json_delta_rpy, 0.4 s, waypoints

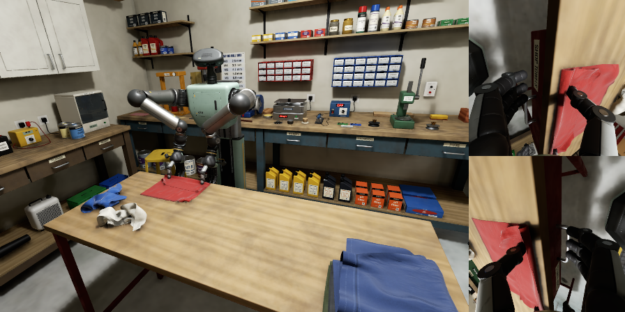R 432 -93 836, 49 1 -87, -87 -1 -49, 64, tips 0 -42 145, 23 40 146, 0 40 147, -23 40 147. L 432 128 839, 50 -1 -87, 87 1 50, 64, tips 0 41 145, 23 -40 146, 0 -40 147, -23 -40 146. Base. Camera 1435 801 1463, -83 -41 -37, -42 91 -5

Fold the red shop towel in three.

{"right": {"position": {"x": -13.8, "y": 0.0, "z": -1.2}, "rotation": {"roll": -0.1, "pitch": 0.0, "yaw": 0.0}, "grip": 0.50, "thumb": {"thumb_x": 0.0, "thumb_y": 0.6, "thumb_z": 0.0}, "index": {"index_x": 0.0, "index_y": -0.2, "index_z": 0.0}, "middle": {"middle_x": 0.0, "middle_y": -1.0, "middle_z": 0.0}, "ring": {"ring_x": 0.0, "ring_y": -0.4, "ring_z": 0.0}}, "left": {"position": {"x": -13.8, "y": 0.6, "z": -1.6}, "rotation": {"roll": 0.0, "pitch": 0.1, "yaw": 0.0}, "grip": 0.50, "thumb": {"thumb_x": 0.0, "thumb_y": -0.4, "thumb_z": 0.0}, "index": {"index_x": 0.0, "index_y": 0.4, "index_z": 0.0}, "middle": {"middle_x": 0.0, "middle_y": 0.3, "middle_z": 0.0}, "ring": {"ring_x": 0.0, "ring_y": 0.3, "ring_z": 0.0}}, "base": {"forward": -0.1, "left": 0.0, "turn_left": 0.0}}
